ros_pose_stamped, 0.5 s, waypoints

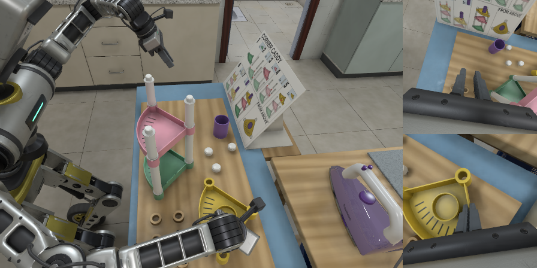R 643 -268 60, 33 37 -87, 76 -65 0, 2. L 460 252 256, 50 4 -87, 8 -100 0, 18. Camera 495 -547 726, 8 69 -72, 100 -7 4
right_pose: {position: {x: 0.6427, y: -0.2684, z: 0.0599}, orientation: {x: -0.878, y: -0.403, z: -0.235, w: 0.106}}
right_gripper: {position: 0.0022}
left_pose: {position: {x: 0.4595, y: 0.2524, z: 0.2564}, orientation: {x: -0.965, y: -0.039, z: -0.258, w: 0.010}}
left_gripper: {position: 0.0182}

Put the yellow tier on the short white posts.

right_pose: {position: {x: 0.6036, y: -0.2392, z: 0.2506}, orientation: {x: -0.879, y: -0.402, z: -0.234, w: 0.107}}
right_gripper: {position: 0.0000}
left_pose: {position: {x: 0.4592, y: 0.2525, z: 0.2565}, orientation: {x: -0.965, y: -0.039, z: -0.258, w: 0.010}}
